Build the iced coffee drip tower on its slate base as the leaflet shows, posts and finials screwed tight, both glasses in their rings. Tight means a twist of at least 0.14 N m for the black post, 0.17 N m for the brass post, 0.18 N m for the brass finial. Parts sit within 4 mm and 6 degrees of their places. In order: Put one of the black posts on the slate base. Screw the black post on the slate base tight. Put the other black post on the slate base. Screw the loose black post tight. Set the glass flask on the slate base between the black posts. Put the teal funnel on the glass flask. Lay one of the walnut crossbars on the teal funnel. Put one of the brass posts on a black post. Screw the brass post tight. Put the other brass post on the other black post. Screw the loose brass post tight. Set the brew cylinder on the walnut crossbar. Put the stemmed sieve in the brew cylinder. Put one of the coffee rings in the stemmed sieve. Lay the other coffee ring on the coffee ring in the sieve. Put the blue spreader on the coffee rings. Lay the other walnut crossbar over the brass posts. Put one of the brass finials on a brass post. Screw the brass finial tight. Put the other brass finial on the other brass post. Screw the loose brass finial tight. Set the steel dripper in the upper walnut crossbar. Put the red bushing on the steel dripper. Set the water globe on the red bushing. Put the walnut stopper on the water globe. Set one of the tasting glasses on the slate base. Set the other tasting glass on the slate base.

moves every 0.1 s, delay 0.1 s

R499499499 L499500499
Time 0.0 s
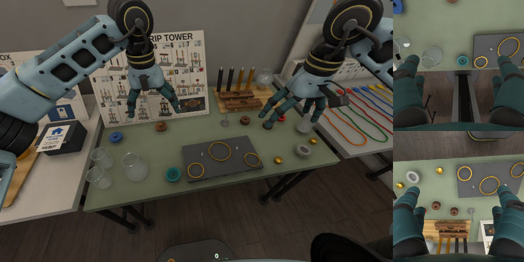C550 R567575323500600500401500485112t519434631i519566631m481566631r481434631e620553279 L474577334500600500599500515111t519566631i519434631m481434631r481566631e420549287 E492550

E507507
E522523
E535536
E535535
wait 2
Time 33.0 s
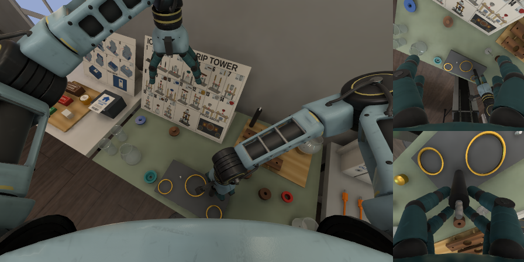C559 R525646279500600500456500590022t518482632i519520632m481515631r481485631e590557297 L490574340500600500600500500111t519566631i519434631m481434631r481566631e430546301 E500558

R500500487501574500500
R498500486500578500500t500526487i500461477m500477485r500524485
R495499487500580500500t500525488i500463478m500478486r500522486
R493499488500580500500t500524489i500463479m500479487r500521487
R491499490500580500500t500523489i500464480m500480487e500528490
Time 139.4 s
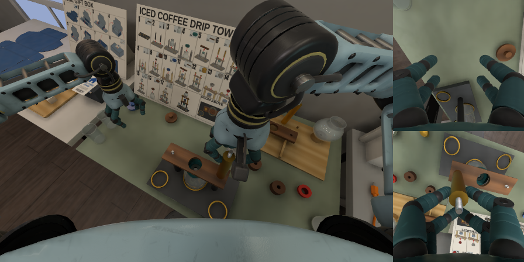C559 R522578282498600500402498520018t519483629i519517630m481504627r481495627e595543295 L445612332500600500571500571062t519539631i519461631m481461631r481539631e392556277 E500558

Rt500527486i499456466r500533473
hold
hold
hold
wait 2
R500499499
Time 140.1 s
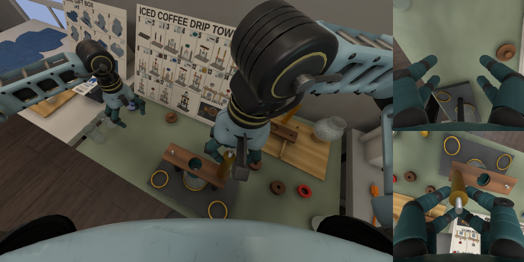C559 R522577282498600500402498520018t519483629i519517630m481504627r481495627e595543295 L445612332500600500571500571062t519539631i519461631m481461631r481539631e392556277 E500558

R500498499
hold
R499498498
R499500498
R499501498
R500503499
R501504499
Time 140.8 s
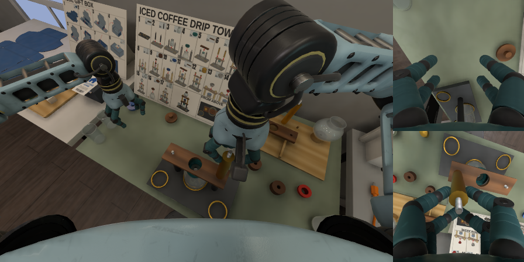C559 R522577281498600500402498520018t519483629i519517630m481504627r481495627e595543295 L445612332500600500571500571062t519539631i519461631m481461631r481539631e392556277 E500558

R501504499
R501504499
R500503499
R500503499
R500502499
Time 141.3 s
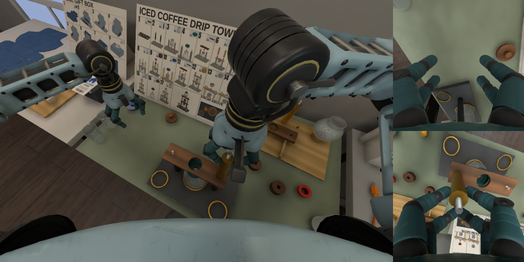C559 R522579282498600500402498520018t519483629i519516630m481504627r481495627e595544295 L445612332500600500571500571062t519539631i519461631m481461631r481539631e392556277 E500558

R501502499
hold
R500499499
hold
hold
hold
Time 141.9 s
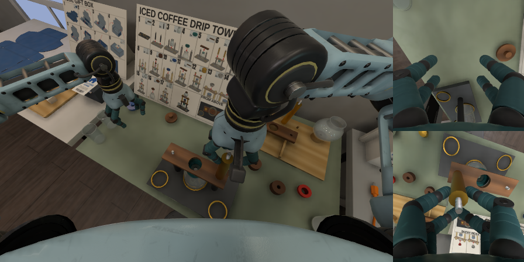C559 R521579281498600500402498520018t519483629i519516630m481504627r481495627e595544296 L445612332500600500571500571062t519539631i519461631m481461631r481539631e392556277 E500558

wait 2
R504500498500519501500
R507500497500539500500
R509500495500560500500
R509500492500571500500
R508500490500577500500e510483492
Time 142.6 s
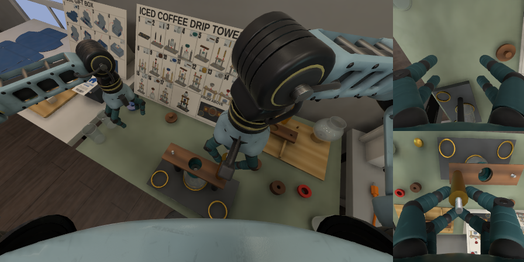C559 R523579281498600501419498559018t519483629i519516630m481504627r481495627e597542294 L445612332500600500571500571062t519539631i519461631m481461631r481539631e392556277 E500558

R507500488500579500500e508480492
R504500488500580500500e504478493
R501500487500580500500i500455465e501479495
R499500487500580500500e498477495
R497500487500580500500e495477496
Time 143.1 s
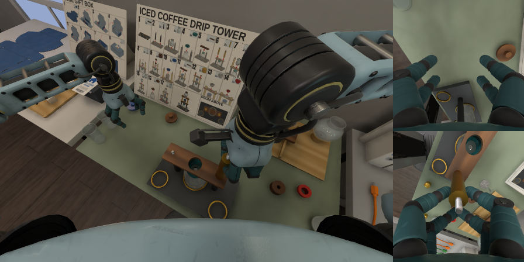C559 R525579277500600503515497599018t519483629i519516630m481504627r481495627e599533291 L445612332500600500571500571062t519539631i519461631m481461631r481539631e392556277 E500558

R494500489500580500500e493476496
R492500490500580500500e491476496
R490500493500581501500e490476495
R489500495500581501500e490477495
R489500498500580500500e490476494
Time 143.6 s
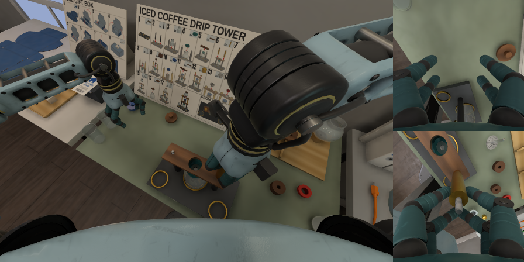C559 R522579273502600501595498530018t519483629i519516630m481504627r481495627e595523289 L445612332500600500571500571062t519539631i519461631m481461631r481539631e392556277 E500558

R489500500500580500500e490477493
R489500503500580500500e492477491
R490500505500580501500e494478489
R492500507500580501500e496479488
R494500509500580501500e497480486
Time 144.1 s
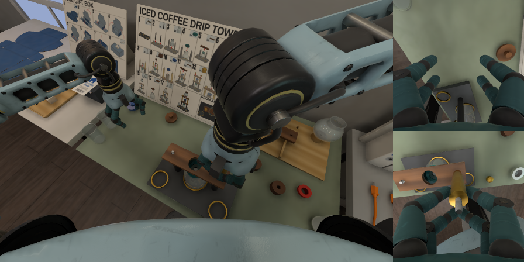C559 R518579274502600499577498436018t519483629i519516630m481504627r481495627e592515287 L445612332500600500571500571062t519539631i519461631m481461631r481539631e392556277 E500558

R497500510500580500500e499480485
R499500511500580500500e500481483
R502500511500580500500e502481482
R504500510500579500500e503481480
R506500509500575500500
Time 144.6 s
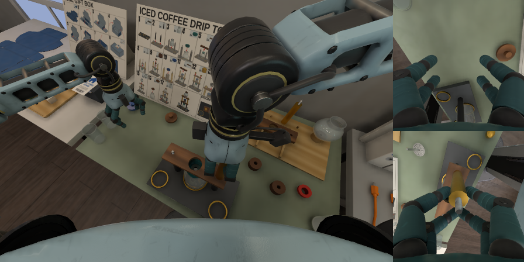C559 R517579278499600498477498403018t519483629i519516630m481504627r481495627e591507280 L445612332500600500571500571062t519539631i519461631m481461631r481539631e392556277 E500558

R507500507500566500500
R506500504500546500500
hold
hold
hold
